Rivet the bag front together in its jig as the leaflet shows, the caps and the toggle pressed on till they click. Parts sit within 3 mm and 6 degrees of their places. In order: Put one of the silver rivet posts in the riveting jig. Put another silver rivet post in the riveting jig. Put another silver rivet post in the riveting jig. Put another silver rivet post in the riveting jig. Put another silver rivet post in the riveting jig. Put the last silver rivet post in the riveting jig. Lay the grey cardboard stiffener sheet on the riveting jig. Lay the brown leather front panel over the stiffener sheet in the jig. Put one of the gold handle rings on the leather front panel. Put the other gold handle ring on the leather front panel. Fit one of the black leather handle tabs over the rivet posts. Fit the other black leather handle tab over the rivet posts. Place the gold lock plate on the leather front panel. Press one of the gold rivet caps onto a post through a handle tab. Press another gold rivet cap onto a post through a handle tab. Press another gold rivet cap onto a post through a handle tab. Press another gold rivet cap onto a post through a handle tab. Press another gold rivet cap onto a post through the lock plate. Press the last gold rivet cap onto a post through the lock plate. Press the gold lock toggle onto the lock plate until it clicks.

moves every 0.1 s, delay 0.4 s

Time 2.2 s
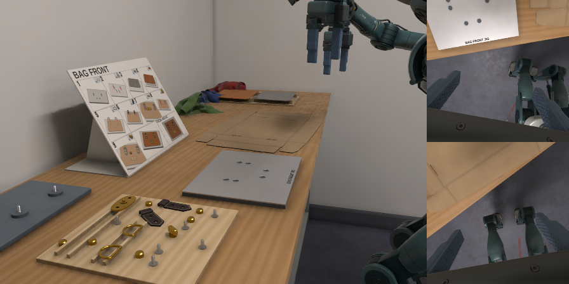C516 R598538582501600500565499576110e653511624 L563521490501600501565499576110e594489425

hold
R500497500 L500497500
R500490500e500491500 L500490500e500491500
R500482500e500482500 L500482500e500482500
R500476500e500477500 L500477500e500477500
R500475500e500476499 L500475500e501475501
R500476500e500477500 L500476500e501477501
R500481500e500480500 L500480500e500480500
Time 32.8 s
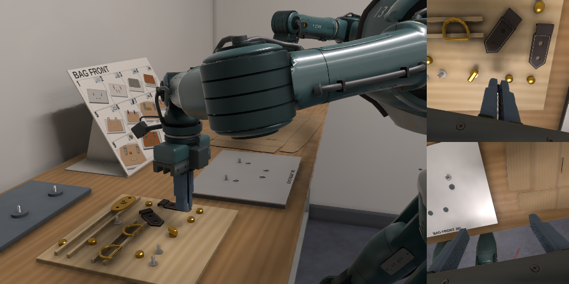C516 R545554523500600500530500595092e604505569 L485580420500600500553500585004e506515348

L522500554501496500500e493503551
L522500553501496500500e497504552
L522500553501495500500e501504552
L523500553500495500500e505504554
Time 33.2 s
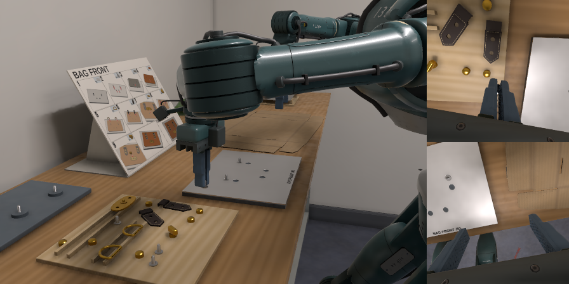C516 R545554523500600500530500595092e604505569 L494577440500600500548500588004e500514366

L522500552500496500500e509504554
L522500552501496500500e513503553
L521500552501496500500e516500549
L521500551501496500500
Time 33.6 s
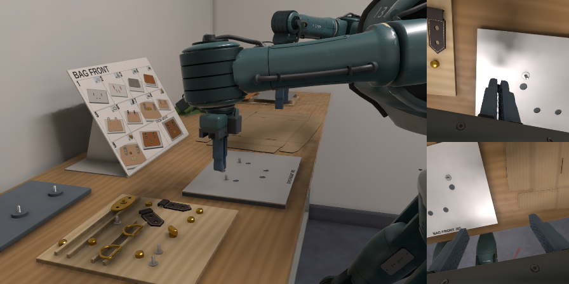C516 R545554523500600500530500595092e604505569 L503577463500600500542500591004e498516388

L520502548501496500500
L516510538501497501500
L510518526501497501500
L504521513
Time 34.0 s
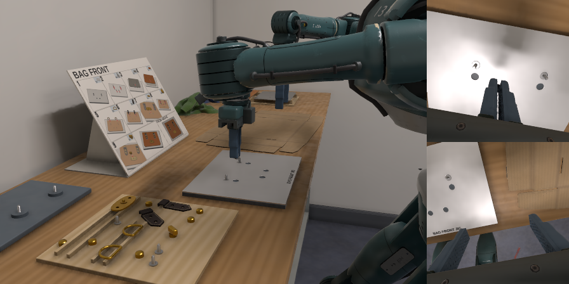C516 R545554523500600500530500595092e604505569 L513578485500600499536500593004e504517411

L501518504
L500511500
L500504500500500500500
hold
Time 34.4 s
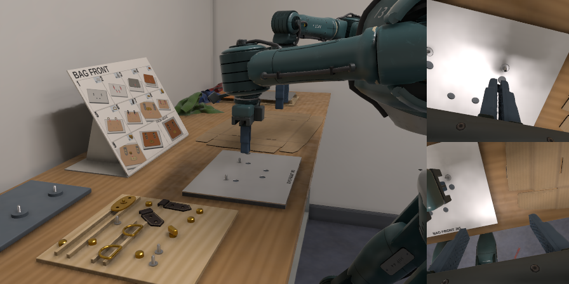C516 R545554523500600500530500595092e604506569 L520581502500600500531500595004e513520427

hold
L499501499
L499502499
L499503500
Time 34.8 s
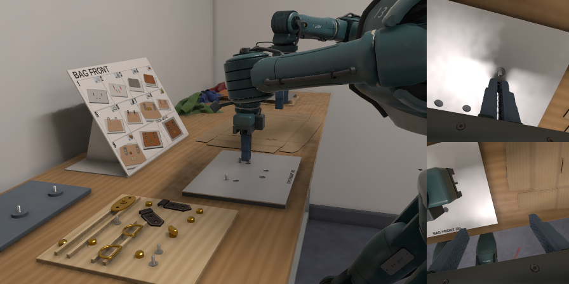C516 R545554523500600500530500595092e604506569 L520586503500600500531500595004e514522428

L500504500
L500504500
L500503500
hold
hold
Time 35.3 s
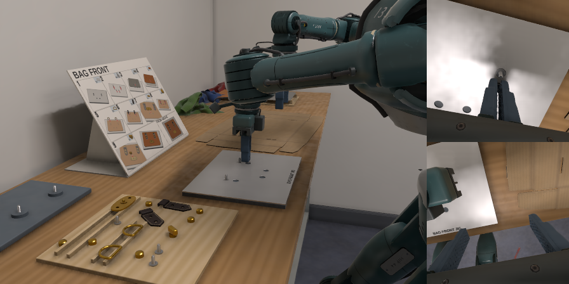C516 R545554523500600500530500595092e604506569 L520587503500600500531500595004e514523428

L500501500500500500514
L500501500500500500507
hold
hold
